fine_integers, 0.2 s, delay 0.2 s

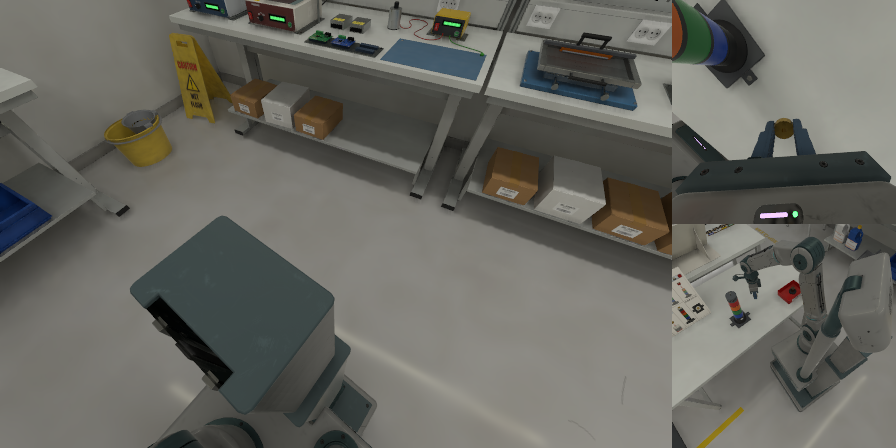R 473 137 877, 0 0 -100, 93 -38 -1, 25. Base. Head -143 54. Camera -134 107 1373, -47 -35 -81, -60 80 0
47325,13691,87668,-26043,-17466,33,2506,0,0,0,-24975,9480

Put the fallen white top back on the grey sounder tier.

47264,13709,80167,-27194,-15616,23,1526,0,2,0,-24949,9480
